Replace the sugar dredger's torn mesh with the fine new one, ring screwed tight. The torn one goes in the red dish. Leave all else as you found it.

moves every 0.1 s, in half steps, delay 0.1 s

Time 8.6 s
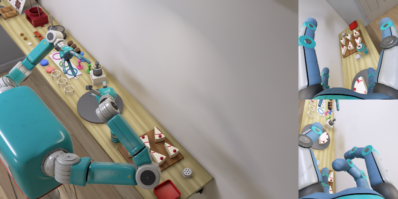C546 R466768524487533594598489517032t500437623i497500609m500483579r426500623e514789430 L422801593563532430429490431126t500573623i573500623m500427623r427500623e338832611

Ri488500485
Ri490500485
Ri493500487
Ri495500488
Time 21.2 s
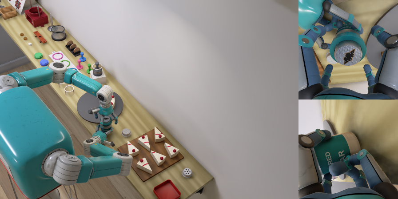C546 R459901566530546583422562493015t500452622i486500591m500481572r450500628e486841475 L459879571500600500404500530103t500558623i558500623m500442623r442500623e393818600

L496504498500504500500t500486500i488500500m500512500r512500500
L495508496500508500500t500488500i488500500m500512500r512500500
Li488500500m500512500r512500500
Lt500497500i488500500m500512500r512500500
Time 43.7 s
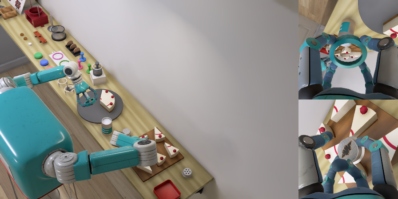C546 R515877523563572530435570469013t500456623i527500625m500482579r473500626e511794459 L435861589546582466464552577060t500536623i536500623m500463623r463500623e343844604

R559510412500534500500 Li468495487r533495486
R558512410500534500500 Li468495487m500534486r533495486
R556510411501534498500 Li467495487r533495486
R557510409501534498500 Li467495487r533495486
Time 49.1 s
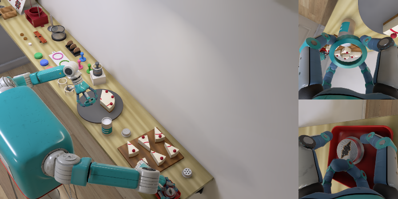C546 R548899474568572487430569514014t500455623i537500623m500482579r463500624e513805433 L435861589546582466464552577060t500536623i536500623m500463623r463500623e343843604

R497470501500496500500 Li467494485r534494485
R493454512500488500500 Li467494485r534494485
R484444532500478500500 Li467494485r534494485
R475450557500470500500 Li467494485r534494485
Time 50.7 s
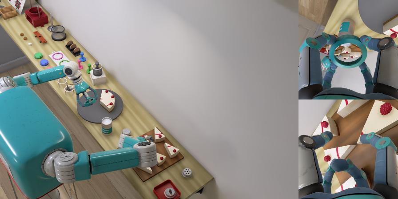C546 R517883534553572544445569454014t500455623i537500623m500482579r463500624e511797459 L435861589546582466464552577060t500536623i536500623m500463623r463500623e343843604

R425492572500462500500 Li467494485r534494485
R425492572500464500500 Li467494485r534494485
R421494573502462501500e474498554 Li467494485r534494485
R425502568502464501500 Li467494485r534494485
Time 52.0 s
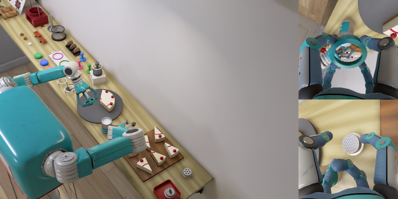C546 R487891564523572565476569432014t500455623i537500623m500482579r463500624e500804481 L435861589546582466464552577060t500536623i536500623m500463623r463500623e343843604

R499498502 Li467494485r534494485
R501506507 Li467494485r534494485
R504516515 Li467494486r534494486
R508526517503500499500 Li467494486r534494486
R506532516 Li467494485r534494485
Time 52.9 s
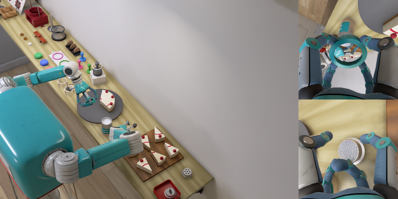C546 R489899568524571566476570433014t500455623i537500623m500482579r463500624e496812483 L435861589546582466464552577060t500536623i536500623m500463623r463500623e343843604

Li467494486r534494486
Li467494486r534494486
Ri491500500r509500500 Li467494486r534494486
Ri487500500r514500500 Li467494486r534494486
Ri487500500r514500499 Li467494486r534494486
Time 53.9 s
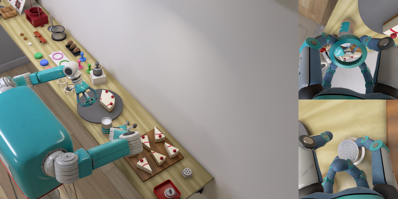C546 R489899568524571566476570433013t500456623i527500625m500482579r473500625e496812483 L435861589546582466464552577060t500536623i536500623m500463623r463500623e343843604

Li467494486r534494486
Li467494486r534494486
Li467494486r534494486
Li467494486r534494486
Li467494486r534494486
R498496499 Li467494486r534494486
R500482500 Li467494486r534494486
R500464500 Li467494486r534494486
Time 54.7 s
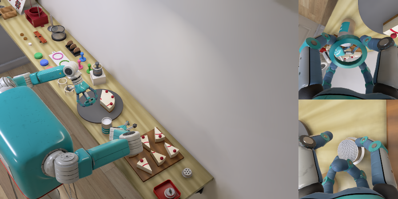C546 R488899568523571566476570433013t500456623i526500626m500482579r473500626e496812483 L435861589546582466464552577060t500536623i536500623m500463623r463500623e343843604

R497442501 Li467494486r534494486
R492428499 Li467494486r534494486
R480416500499498502500 Li467494486r534494486
R465414500 Li467494486r534494486
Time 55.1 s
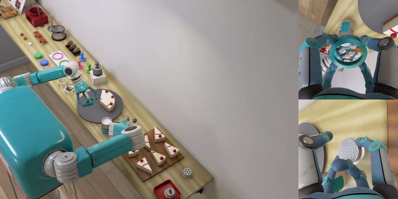C546 R488887568524571566476570433013t500456623i526500626m500482579r473500626e498803483 L435861589546582466464552577060t500536623i536500623m500463623r463500623e343843604

R445422500 Li467494486r534494486
R430434500 Li467494486r534494486
R419450502498500499500 Li467494486r534494486
R414464502 Li467494486r534494486
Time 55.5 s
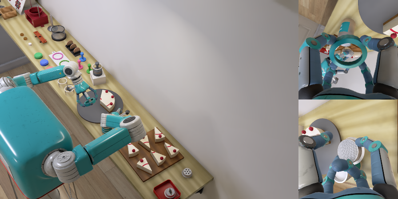C546 R475871569523572566476570432013t500456623i526500626m500482579r473500626e497790486 L435861589546582466464552577060t500536623i536500623m500463623r463500623e343843604

R423486502 Lt500481495i467494486r534494486
R440504503 Li467494486r534494486
R468518499 Li467494486r534494486
R489518500 Li467494486m500534486r533494486
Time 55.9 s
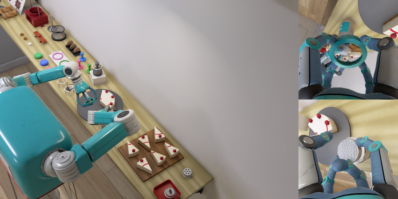C546 R461870570523572565476569432013t500456623i526500626m500482579r473500626e491789493 L434861589546582466464552577060t500536623i536500623m500463623r463500623e343843604

R498512499 Li467493487m500533487r533494486
Lt500482495i468493487r533493486
Li468493487m500532487r532493486
Li468493487r532493487
Li468493487r532493487
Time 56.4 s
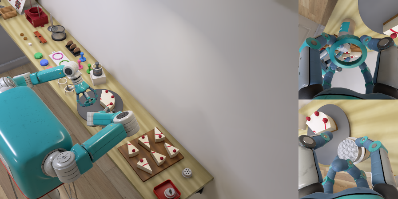C546 R460872570523572565476569432013t500456623i526500626m500482579r473500626e490791494 L435861589546582466464552577060t500536623i536500623m500463623r463500623e343843604

Li468493487m500533487r532493487
R500500500 Li468493487r532493487
R500504500 Li468493487m500532487r532493487
R498508499 Li468493487r532493487
R498508499 Li468493487r532493487
R499506497 Li468493487r532493487
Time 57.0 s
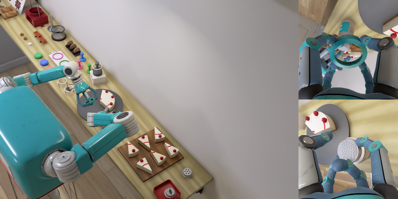C546 R460874570523572565476569432013t500456623i526500626m500482579r473500626e490792494 L435861589546582466464552577060t500536623i536500623m500463623r463500623e343843604

Li468493487r532493487
R498498499 Li468493487r532493487
Li468493487r532493487
Li468493487r532493487
Ri506500500r493500500 Li468493487r532493487
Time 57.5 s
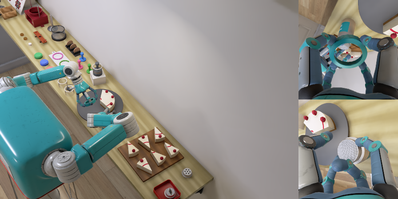C546 R460875570523572565476569432013t500456623i526500626m500482579r473500626e490793494 L435861589546582466464552577060t500536623i536500623m500463623r463500623e343843604

Ri515500500r484500500 Li468493487r532493487
Ri516500500r484500500 Li468493487r532493487
Ri514500499r485500499 Li468493487r532493487
Ri508500498r494500498 Li468493487r532493487
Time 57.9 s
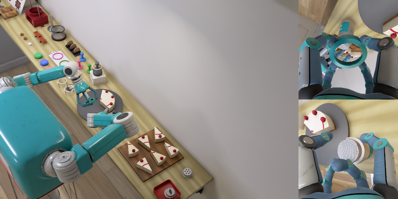C546 R460875570523572565476569432013t500456623i539500626m500482579r459500626e490793494 L435861589546582466464552577060t500536623i536500623m500463623r463500623e343843604

Ri503500498r499500498 Li468493487r532493487
Ri500500498 Li468493487r532493487
Ri499500499r501500499 Li468493487r532493487
Li468493487r532493487
Li468493487r532493487
Li468493487r532493487
Li468493487r532493487
Li468493487r532493487
R498498495502502501500 L499498497502500501500i468493487r532493487
R493494480507506505500 L505498493505500504500i468493487r532493487
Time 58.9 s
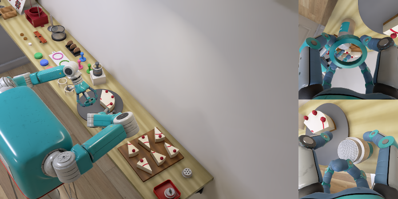C546 R460875570523572565476569432014t500455623i543500623m500482579r457500623e490793494 L435861589546582466464552577060t500536623i536500623m500463623r463500623e343843604

R487492464512512512500 L514498487509502510500i468493487r532493487
R484496456516516518500 L523496482513502516500i468493487r532493487
R484502456520518519500 L531496479515502520500i468493487r532493487
R486508461522520520500 L534498476517504521500i468493487r532493487
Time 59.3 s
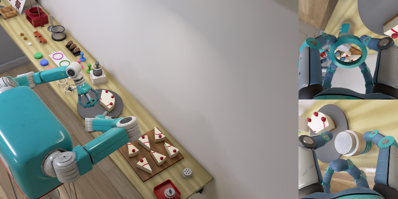C546 R458874564522569569466572440014t500455623i543500623m500482579r457500623e494798489 L437861586540587470461545580060t500536623i536500623m500463623r463500623e349841606

R489516469521522522500 L535498474518504523500i468493487r532493487
R492520477521522522500 L535498474518502523500i468493487r532493487
R493526482522520520500 L535498474518502523500i468493487r532493487
R493530486522520520500 L533498473518504523500i468493487r532493487e581464489
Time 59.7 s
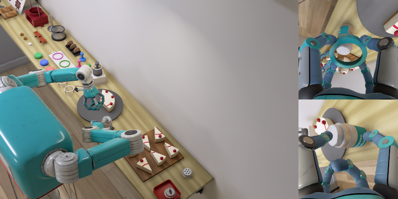C546 R456878557523561576446573458014t500455623i543500623m500482579r457500623e497811482 L445862582524595482457527586060t500536623i536500623m500463623r463500623e366836606

R496532489522520520500 L533498473520504524500i468493487r532493487e578452490
R497534492522520520500 L530498476517502521500i468493487r532493487e567448492
R497534492520520519500 L526498481515502515500i468493487r532493487e556452491
R496528494516516518500 L517498486510502511500i468493487r532493487e540462493
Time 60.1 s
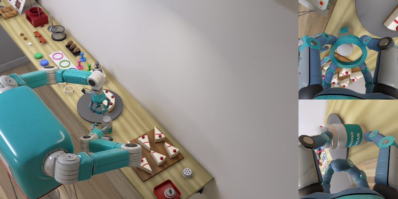C546 R456885555527552581430569479014t500455623i543500623m500482579r457500623e496826475 L452862577507600495456508590060t500536623i536500623m500463623r463500623e382826603

R497520497514512513500 L511496490506502507500i468493487r532493487e527474494
R499510497508508508500 L505496493503500503500i468493487r532493487
Li468493487r532493487
R498498499500500500500 Li468493487r532493487
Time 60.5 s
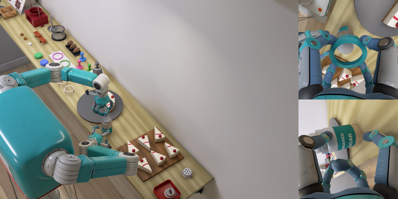C546 R455890554530547583422562492014t500455623i543500623m500482579r457500623e493835471 L455862574500600500457500590060t500536623i536500623m500463623r463500623e389820602

Li468493487r532493487
Rt500490500i492500500r489500500 Li468493487r532493487
Rt500484500i489500502r488500501 Li468493487r532493487
Rt500485500i487500501r489500501 Li468493487r532493487
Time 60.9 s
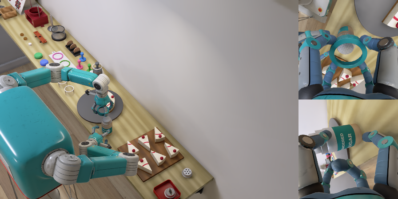C546 R455890554530547583422562493019t500450623i540500623m500482579r452500624e493835471 L455862574500600500457500590060t500536623i536500623m500463623r463500623e389820602

Rt500490500i480500495r491500501 Li468493487r532493487
Ri480500494r492500500 Li468493487r532493487
Ri481500492r492500500 Li468493487r532493487
Ri482500490r492500499 Li468493487r532493487
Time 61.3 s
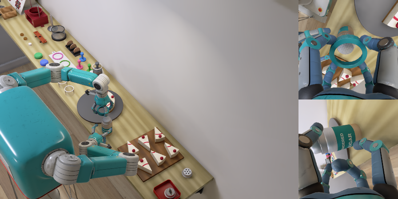C546 R455890554530547583422562492032t500437623i519500620m500482579r440500625e493835471 L455862575500600500457500590060t500536623i536500623m500463623r463500623e389820602

Ri483500489r492500499 Li468493487r532493487
Ri484500488r493500499 Li468493487r532493487
Ri486500487r493500499 Li468493487r532493487
Ri487500486r495500499 Li468493487r532493487
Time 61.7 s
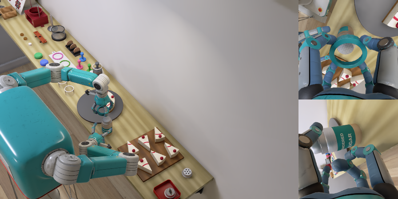C546 R455890554530547583422562492032t500437623i498500607m500482579r430500624e493835471 L455862575500600500457500590060t500536623i536500623m500463623r463500623e389820602

Ri489500485r497500499 Li468493487r532493487
Ri490500484 Li468493487r532493487
R500500500i491500485 L501498498i468493487r532493487
R501512507i493500486 L505504493500494500500i468493487r532493487
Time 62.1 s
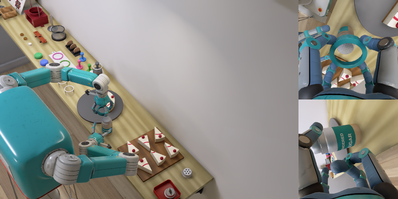C546 R455890554530547583422562492031t500437623i488500596m500481575r427500623e493835471 L455862575500600500457500590060t500536623i536500623m500463623r463500623e389820602

R504526517i494500487e486508512 L513512486500488500500i468493487r532493487
R509538530e479512517 L517520481500484500500i468493487r532493487
R512542538i496500488e475516518 L519524480500484500500i468493487r532493487
R513532536 L515524485500488500500i468493487r532493487
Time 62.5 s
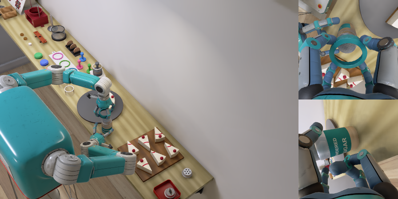C546 R457897559530547583422562493031t500437623i486500593m500481573r426500623e490837473 L458866572500600500449500586060t500536623i536500623m500463623r463500623e391822600

R510518533 L508518491500494500500i468493487r532493487
R506508522i496500488 L502510496i468493487r532493487
R503502512 Li468493487r532493487
Li468493487r532493487
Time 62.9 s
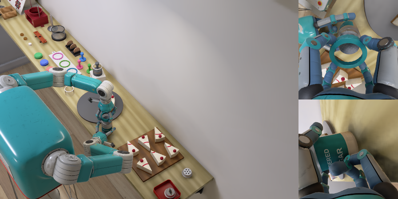C546 R459901565530547583422562492031t500437623i486500592m500481572r426500623e487839476 L459870570500600500446500584060t500536623i536500623m500463623r463500623e393824597

L499496497i468493487r532493487
R498496499 Li468493487r532493487
Li468493487r532493487
Li468493487r532493487
Li468493487r532493487
Rt500517500r506500501 Li468493487r532493487
Rr521500506 L498496499500498500500i468493487r532493487
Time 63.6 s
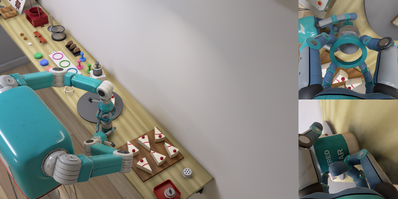C546 R459901566530547583422562493030t500437623i486500591m500481572r427500623e486838476 L460870570500600500446500584060t500536623i536500623m500463623r463500623e393824597

Rr522500505 Li468493487r532493487
Rr523500504 L498498499i468493487r532493487
Rt500502500r516500501 Li468493487r532493487
Rt500504499r518500500 Li468493487r532493487
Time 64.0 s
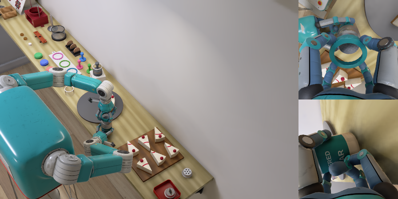C546 R459901566530547583422562493015t500452623i486500591m500481572r447500628e486838476 L459870570500600500445500583060t500536623i536500623m500463623r463500623e393824597

Rt500505499r522500500 Li468493487r532493487
Rr522500499 Li468493487r532493487
Rr522500499 Li468493487r532493487
Rr522500499 Li468493487r532493487
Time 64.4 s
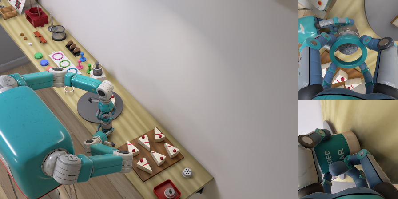C546 R459901566529547583422562493016t500451623i486500591m500481572r451500628e486838476 L459870570500600500445500583060t500536623i536500623m500463623r463500623e393824597

Li468493487r532493487
Li468493487r532493487
Li468493487r532493487
L498504499i468493487r532493487
L497518497i468493487r532493487
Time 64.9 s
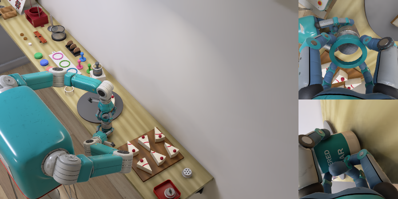C546 R459901566529547584422562493016t500451623i486500591m500481572r452500628e486838476 L459870570500600500445500583060t500536623i536500623m500463623r463500623e393824597

L497528497i468493487r532493487
L498528499i468493487r532493487
L500520500i468493487r532493487
Li468493487r532493487
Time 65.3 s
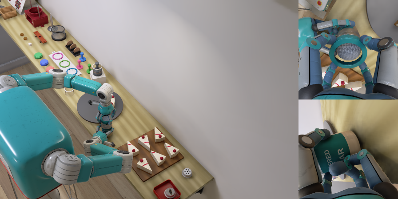C546 R459901566529547584422562493017t500451623i486500591m500481572r452500628e486838476 L459875570500600500445500583060t500536623i536500623m500463623r463500623e392826596

Li468493487r532493487
Li468493487r532493487
L498498499i468493487r532493487
Li468493487r532493487
Li468493487r532493487
L500500500500498500500i468493487r532493487
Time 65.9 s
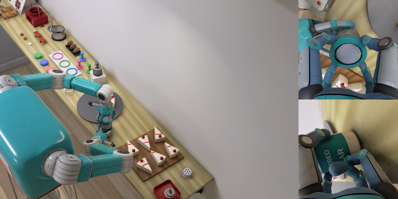C546 R459901566529547584422562493017t500451623i486500591m500481572r452500628e486838476 L459876570500600500445500583060t500536623i536500623m500463623r463500623e392827596

L500504500500492500500i468493487r532493487
L500506500500484500500i468493487r532493487
L499506497501474498500i468493487r532493487
L499506497501468498500i468493487r532493487
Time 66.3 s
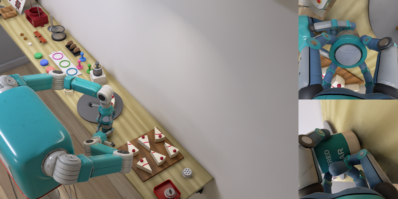C546 R459901566529547584422562493017t500451623i486500591m500481572r452500628e486838476 L459878570500600500438500578060t500536623i536500623m500463623r463500623e392828596

L498508499500464500500i468493487r532493487
L500506500500472500500i468493487r532493487
L500500500500486500500i468493487r532493487
Li468493487m500533487r532493487
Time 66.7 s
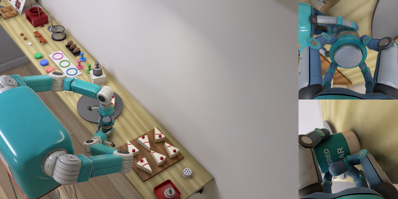C546 R459901566529547584422562493017t500450623i486500591m500481572r453500628e487838476 L459879570500600500423500563060t500536623i536500623m500463623r463500623e391830594

Li468493487r532493487
Li468493487m500532487r532493487
L498500499500522500500i468493487r532493487
L498500499500564500500i468493487r532493487
L497502501500596500500i468493487r532493487
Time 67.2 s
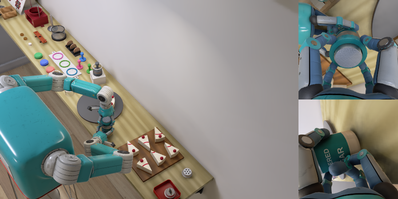C546 R459901566529547584422562492017t500450623i486500591m500481572r453500628e487838476 L459879570500600500426500567060t500536623i536500623m500463623r463500623e392830595

L497502501499608502500i468493487r532493487
L498500499501608503500i468493487r532493487
L498500499502608501500i468493487r532493487
L498500499500608500500i468493487r532493487
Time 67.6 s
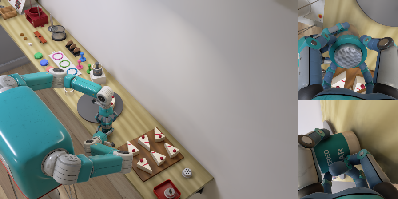C546 R459901566529547583422562493017t500450623i486500591m500481572r452500628e487838476 L459879570500600500491500600060t500536623i536500623m500463623r463500623e392825597

L496500498499608502500i468493487r532493487
L496500500501608503500i468493487r532493487
L498500499501608503500i468493487m500533487r532493487
L498500499501608503500i468493487r532493487
